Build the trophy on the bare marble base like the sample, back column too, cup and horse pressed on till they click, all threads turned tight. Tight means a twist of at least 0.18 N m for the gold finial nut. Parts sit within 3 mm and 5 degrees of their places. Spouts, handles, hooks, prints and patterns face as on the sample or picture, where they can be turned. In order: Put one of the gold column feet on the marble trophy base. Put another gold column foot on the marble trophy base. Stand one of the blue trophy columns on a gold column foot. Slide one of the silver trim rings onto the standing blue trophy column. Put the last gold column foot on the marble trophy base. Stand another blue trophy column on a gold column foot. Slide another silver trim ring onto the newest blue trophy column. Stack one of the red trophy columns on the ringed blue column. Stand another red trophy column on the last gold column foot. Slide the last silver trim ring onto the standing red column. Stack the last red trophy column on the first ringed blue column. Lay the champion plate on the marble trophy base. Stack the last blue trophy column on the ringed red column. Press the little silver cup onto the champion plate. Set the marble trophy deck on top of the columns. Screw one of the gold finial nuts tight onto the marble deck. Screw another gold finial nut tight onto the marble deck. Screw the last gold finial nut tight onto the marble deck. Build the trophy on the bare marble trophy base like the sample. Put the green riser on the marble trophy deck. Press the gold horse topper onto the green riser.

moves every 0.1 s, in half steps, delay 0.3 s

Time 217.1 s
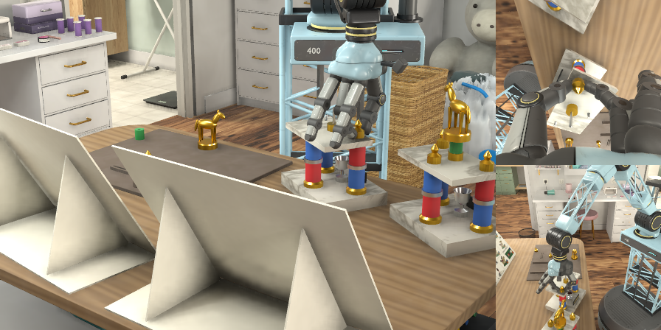C520 R557626645500600501424501435019t500477675i530609669m500520678r470610668e547486738

R500496500498524501500t500499500i500503498m500501500r500505497
R500498500500506500500r500505497
R500500500500488500500t500499500
R500502500500450500500t500499500i500500499m500501500
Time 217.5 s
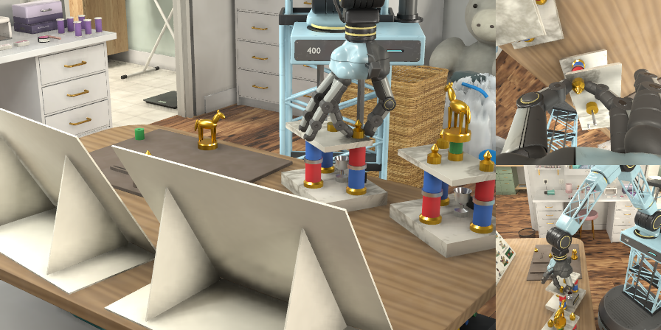C520 R557626645500600501401500489021t500477676i530606672m500521678r470604671e554486738

R498500501500416500500t500497500i500500499m500502500
R498500501500402500500i500500499m500502500e453506501
R500500500500400500500i500502499
R500500500500398500500i500513492r500504498
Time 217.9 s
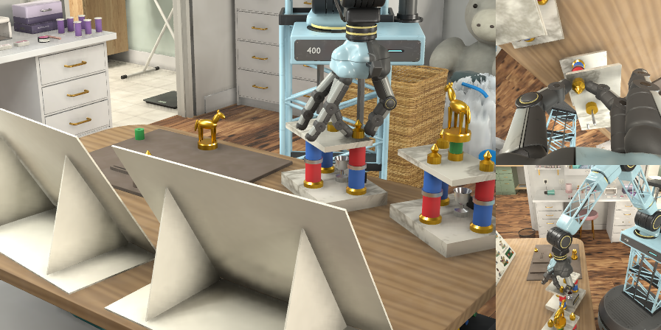C520 R557626645500600500402500478024t500476676i530602674m500523678r470609668e553486738

R500500500500398500500t500501500i500528480m500498500r500515489
R500502503500398500500t500505500m500495500r500514489
R500502503500402500500m500495500
R500500500500430500500t500505500m500495500e463510498
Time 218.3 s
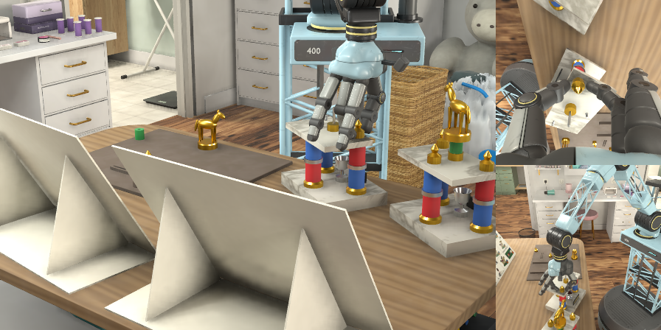C520 R557626645500600500441500419028t500473676i530601675m500525678r470611668e544487738

R500500500500464500500t500501500m500497499
Rt500505498i500499501m500490496r500497503
R500500500500500500500t500509496i500494505m500484493r500494505
R500500500502534499500t500511496i500490508m500481493r500493506
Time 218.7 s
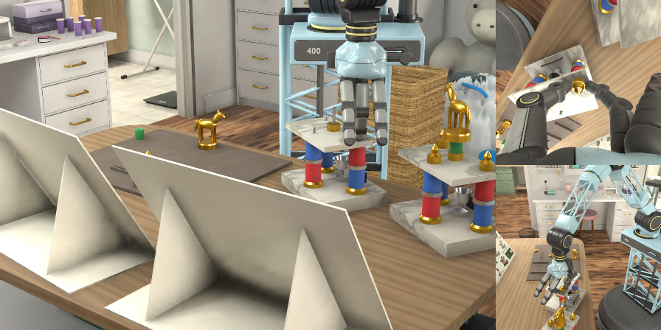C520 R557626645500600500503500400022t500476676i530624657m500522679r470624657e536488738

R500500500502572499500m500482493r500492506
R500498500500596500500t500511496i500492506r500492506
R500498500500602500500i500492505r500492506
R500498500500602500500i500492505r500492505
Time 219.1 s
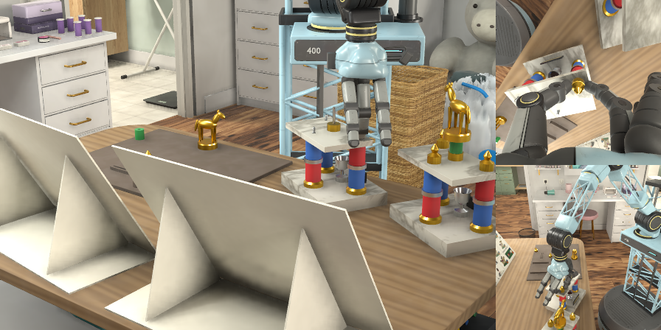C520 R557626645500600500500500400020t500477675i530619662m500520678r470619661e536489738

R500498500500600500500i500492505r500492505
R500496500500600500500i500492505r500492505e540494500
R500496500500602500500i500492505r500492505
R500496500500586500500t500506498i500498501m500490497r500497501
